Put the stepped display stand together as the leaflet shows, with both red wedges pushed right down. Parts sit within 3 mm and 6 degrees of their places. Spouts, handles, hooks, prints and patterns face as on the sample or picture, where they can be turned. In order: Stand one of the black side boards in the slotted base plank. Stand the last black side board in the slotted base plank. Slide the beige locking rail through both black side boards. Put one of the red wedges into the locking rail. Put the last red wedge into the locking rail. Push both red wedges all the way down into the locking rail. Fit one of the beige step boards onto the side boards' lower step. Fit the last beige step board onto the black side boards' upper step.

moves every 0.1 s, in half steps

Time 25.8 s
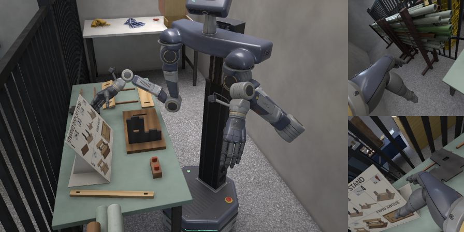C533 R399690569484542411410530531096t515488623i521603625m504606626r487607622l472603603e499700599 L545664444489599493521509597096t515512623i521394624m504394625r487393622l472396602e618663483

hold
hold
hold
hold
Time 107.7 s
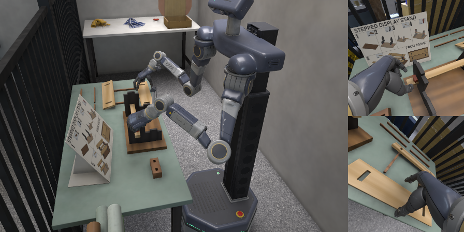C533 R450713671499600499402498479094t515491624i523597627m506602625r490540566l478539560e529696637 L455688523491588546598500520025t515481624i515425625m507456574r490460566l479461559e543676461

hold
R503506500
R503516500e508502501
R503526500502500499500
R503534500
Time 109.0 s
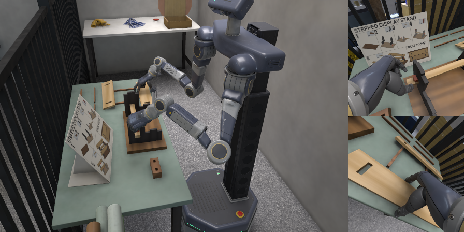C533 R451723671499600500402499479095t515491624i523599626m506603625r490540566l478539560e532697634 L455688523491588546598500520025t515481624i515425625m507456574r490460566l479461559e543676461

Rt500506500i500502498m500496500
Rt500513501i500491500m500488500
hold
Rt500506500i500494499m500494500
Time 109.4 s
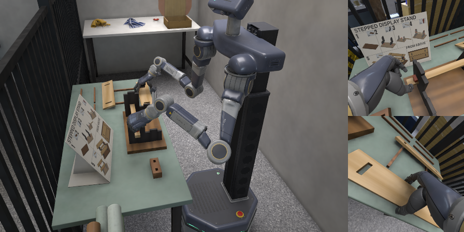C533 R451723671499600500402499479080t515499624i524594626m506595625r490540566l478539560e532697634 L455688523491588546598500520025t515481624i515425625m507456574r490460566l479461559e543676461

R502502499t500504500i500504499m500495500
Rt500516501i500496501m500492500r500500499l500500499
Rt502534498i499487502m500484499r500500497l501500497
Rt503544494i499480501m500479497
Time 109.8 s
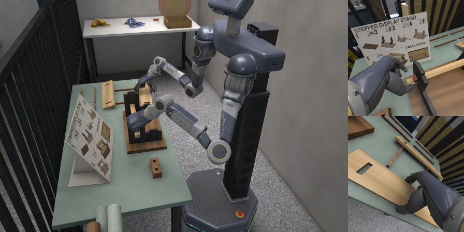C533 R451723671499600500402499479075t515502625i524593626m506593625r490540565l479539559e532697634 L455688523491588546598500520025t515481624i515425625m507456574r490460566l479461559e543676461

Rt502541494r500500497 L502498499
R502496499t502541494i499482500m499478497r500500497l501500497 L505490493497502503500
R502488499t502540494m499479497 L508480485494504508500
R500470500t502538494i499483500r500500497 L513462473491508514500
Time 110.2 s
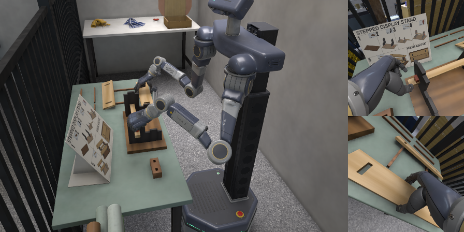C533 R451723671500600500402500479074t515504625i524592626m506592625r490540561l479539555e532697634 L456687522489589544598503518025t515481624i515425625m507456574r490460566l479461559e544676460

R500452500501502502500t502537495i499484500m500480498r500500497l500500498 L520448462486510517500
R502440499501504502500t502535495l500500498 L523436453484512522500
R503440500500506500500t501534496i499485500m500481498r500501497l500501498 L523430451483514523500e534470465
R503452500t501532497m500482498 L523430448481514524500e538468464
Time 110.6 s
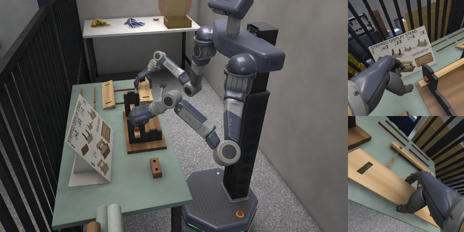C533 R451712671499600500402499482074t515504625i524593626m506593625r491540558l479539553e530696637 L459674512479591535598520509025t515481624i515425625m507456574r490460566l479461559e550671454

R502466499498504501500t501531497i499486501l500501499 L524432445480514526500
R502482499t501530497i499487501m500483498r499501499l500501499 L527442442481514524500
R502492499500500500500t501529497 L527454437481514524500
Rr499501499l500501499 L530472428481514524500
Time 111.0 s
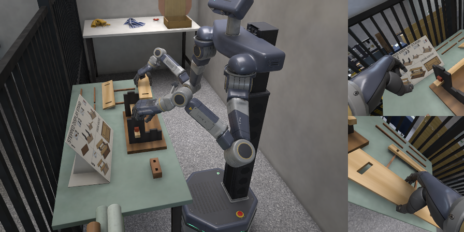C533 R451708671499600500401499483074t515504625i524593626m506593625r490541557l479541552e529695639 L464661499464590524592538494025t515481624i515425625m507456574r490460566l479461559e562668449

R502498499r500502499 L534486423481514524500e587514512
Rt501528498i499488501m500484499 L532496424483514523500e582516521
Rt501527498 L527500434486512520500e565518526
Rt500526498i500489500m500485498 L520502450489508515500
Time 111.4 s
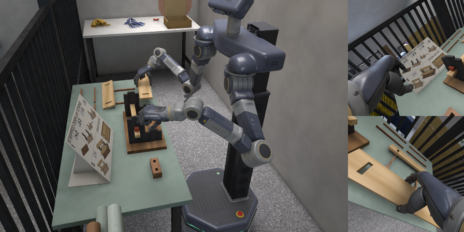C533 R451707671499600500401499483074t515504625i523593626m506593625r490543556l478541551e529695639 L470659482451586518583551480025t515481624i515425625m507456574r490460566l479461559e579671453

Rt501528497i499488500m499484498 L514500467492506509500
L507500483494504505500
Rt501527498
Rt500524499i500490501m500486499
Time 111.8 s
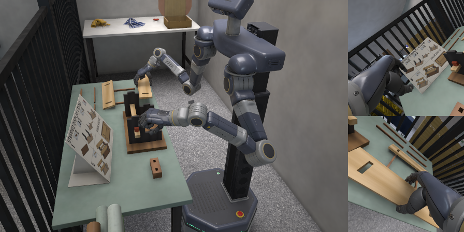C533 R450708671499600500401499483074t515503624i523593626m506593625r490543556l478541551e529695639 L471659478448584515580554475025t515481624i515425625m507456574r490460566l479461559e582673455

Rt500522499i500491501m500487499 L503498500
Rt500520500i500492501m500488499
Rt500519500i500493501 B497495504
Rt500521499i500492500 B493487512
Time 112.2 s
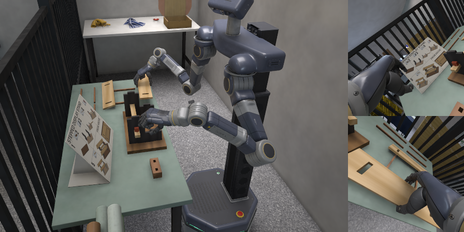C533 R450708671499600500402499483075t515503625i523593626m506592625r490543556l478541551e529695639 L472659478448584515580554476025t515481624i515425625m507456574r490460566l479461559e583673456

Rt500528498i500489501m500485499 B487478521
Rt501532497i499487501m500483498 B482470528
Rt501531497 B478462535
Rt501530497 B475455542
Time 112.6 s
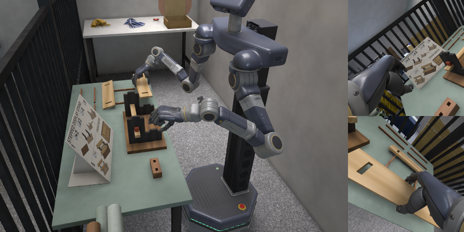C533 R446707674499600500403499475074t515503625i524593626m506593625r490543556l478541551e527695649 L484659484447584511582554482025t515481624i515425625m507456574r490460566l479461559e596673471

B472449547
B470445551
B469442553
B468441554
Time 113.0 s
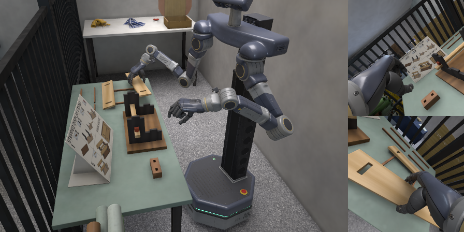C533 R438707680499600500408499460074t515504625i523593626m506593625r490543556l478541551e521695667 L503659497446584503584554495025t515481624i515425625m507456574r490460566l479461559e617673501

Rt501528498i500488500m500484498 B468442554
Rt501527498 B469444553
Rt501526498i500489500m500485498 B471446550
B473450546
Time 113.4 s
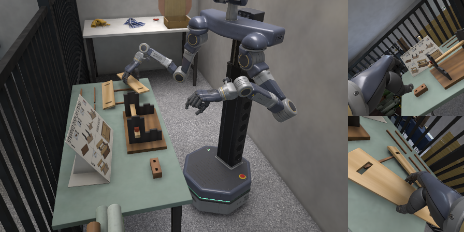C533 R428708684499600499416499446074t515503625i524593626m506593625r490543556l478541551e512695685 L522659515446584494583554508025t515481624i515425625m507456574r490460566l479461559e633673537

Rt501525499i499490501 B476457540
Rt501524499m500486499 B480464534
Ri499491501 B484472527
Ri499490501 B489480519
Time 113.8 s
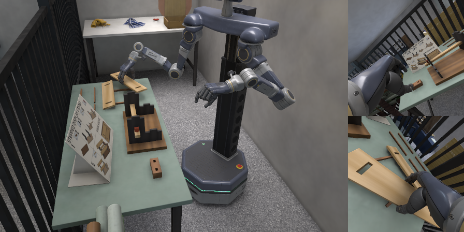C533 R421708687500600499422499437075t515503625i524593626m507592625r490543556l478541551e505695696 L532659528447584488582554517025t515481624i515425625m507456574r490460566l479461559e641673561

R503496497t501527499i499489501m499485499 B494489510
Rt501528498
Rt501529497i499488500m500484498
Rt502533496i499485500m500482497
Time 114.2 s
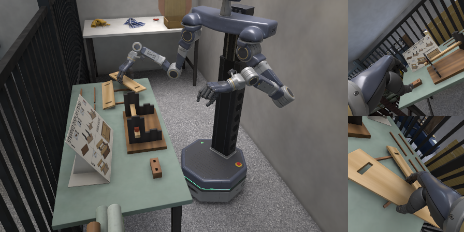C533 R419708686500600499423499436074t515503625i523593626m506593625r490543556l478541551e503695698 L534659530447584487582554519025t515481624i515425625m507456574r490460566l479461559e642673565

hold
Rt501532497i499486501m500482498
Rt501529498i500488501m500484499
Rt501527498i500489501m500485499
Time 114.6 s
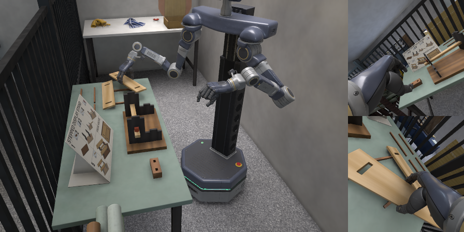C533 R420708686499600499423499436074t515503625i523593626m506592625r490543556l478541551e503695698 L534659530447584487582554519025t515481624i515425625m507456574r490460566l479461559e642673565

Rt501526498
Rt501527498
hold
R504492499
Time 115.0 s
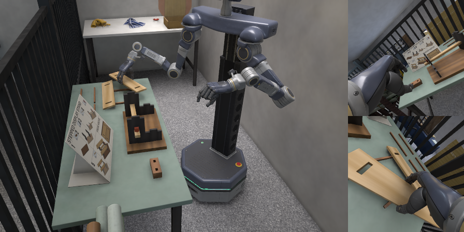C533 R420708686499600499423499436074t515503625i524593626m507593625r490543556l478541551e503695698 L534659530447584487582554519025t515481624i515425625m507456574r490460566l479461559e642673565

R506482492500502500500
R511466482500504500500
R515446471500506500500
R520430462500506500500
